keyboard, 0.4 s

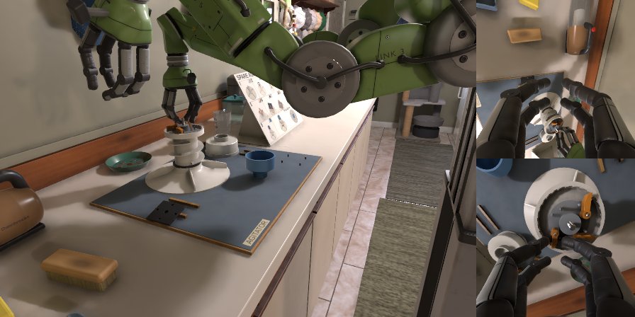R -168 213 899, 1 100 0, -81 1 -58, 18, tips 18 -17 146, 18 18 146, -18 16 147, -18 -16 146. L -219 66 532, -42 88 21, -78 -47 41, 16, tips 19 16 146, 18 -16 146, -18 -16 146, -18 16 146. Base. Camera 1299, -1 36 93, 100 3 0

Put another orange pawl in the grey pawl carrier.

R> a4 f1 s1 x1 index 0 -2 0
